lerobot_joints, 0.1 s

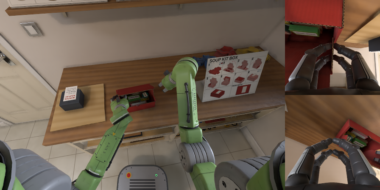R joints -7 -21 74 76 49 -127 -79, 547 -128 205, 44 11 -89, -62 76 -21, 0, tips 18 -6 147, 18 7 147, -18 7 148, -18 -7 148. L joints -26 -50 65 88 -17 -72 -20, 511 141 124, 79 21 -57, -29 95 -5, 0, tips 19 8 146, 18 -6 146, -18 -7 146, -18 7 146. Torso joints 770. Base. Head 0 55. Camera 104 0 746, 57 0 -82, 0 -100 0
{"right_j1.pos": -6.6, "right_j2.pos": -20.8, "right_j3.pos": 73.7, "right_j4.pos": 76.0, "right_j5.pos": 48.8, "right_j6.pos": -127.1, "right_j7.pos": -78.7, "right_grip.pos": 0, "right_thumb_x.pos": 18.3, "right_thumb_y.pos": -6.3, "right_thumb_z.pos": 146.9, "right_index_x.pos": 18.4, "right_index_y.pos": 7.1, "right_index_z.pos": 147.2, "right_middle_x.pos": -18.4, "right_middle_y.pos": 6.6, "right_middle_z.pos": 147.7, "right_ring_x.pos": -18.4, "right_ring_y.pos": -6.8, "right_ring_z.pos": 147.7, "left_j1.pos": -25.5, "left_j2.pos": -49.9, "left_j3.pos": 65.1, "left_j4.pos": 87.7, "left_j5.pos": -17.4, "left_j6.pos": -72.2, "left_j7.pos": -20.1, "left_grip.pos": 0, "left_thumb_x.pos": 18.6, "left_thumb_y.pos": 7.7, "left_thumb_z.pos": 146.0, "left_index_x.pos": 18.4, "left_index_y.pos": -6.1, "left_index_z.pos": 145.8, "left_middle_x.pos": -18.4, "left_middle_y.pos": -6.8, "left_middle_z.pos": 145.9, "left_ring_x.pos": -18.4, "left_ring_y.pos": 7.0, "left_ring_z.pos": 146.3, "t1.pos": 769.8, "forward.pos": 0.0, "left.pos": 0.0, "turn_left.pos": 0.0, "pan.pos": 0.0, "tilt.pos": 55.0}

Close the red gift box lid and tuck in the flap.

{"right_j1.pos": -8.9, "right_j2.pos": -21.2, "right_j3.pos": 77.2, "right_j4.pos": 76.8, "right_j5.pos": 52.9, "right_j6.pos": -135.1, "right_j7.pos": -88.3, "right_grip.pos": 0, "right_thumb_x.pos": 18.3, "right_thumb_y.pos": -3.2, "right_thumb_z.pos": 145.1, "right_index_x.pos": 18.4, "right_index_y.pos": 1.9, "right_index_z.pos": 144.4, "right_middle_x.pos": -18.4, "right_middle_y.pos": -0.7, "right_middle_z.pos": 144.1, "right_ring_x.pos": -18.4, "right_ring_y.pos": 0.7, "right_ring_z.pos": 144.2, "left_j1.pos": -25.6, "left_j2.pos": -49.9, "left_j3.pos": 65.0, "left_j4.pos": 87.7, "left_j5.pos": -17.6, "left_j6.pos": -71.9, "left_j7.pos": -20.0, "left_grip.pos": 0, "left_thumb_x.pos": 18.6, "left_thumb_y.pos": -3.1, "left_thumb_z.pos": 140.7, "left_index_x.pos": 18.4, "left_index_y.pos": 7.0, "left_index_z.pos": 139.7, "left_middle_x.pos": -18.4, "left_middle_y.pos": 7.9, "left_middle_z.pos": 138.8, "left_ring_x.pos": -18.4, "left_ring_y.pos": -9.4, "left_ring_z.pos": 137.9, "t1.pos": 769.7, "forward.pos": 0.0, "left.pos": 0.0, "turn_left.pos": 0.0, "pan.pos": 0.0, "tilt.pos": 55.0}
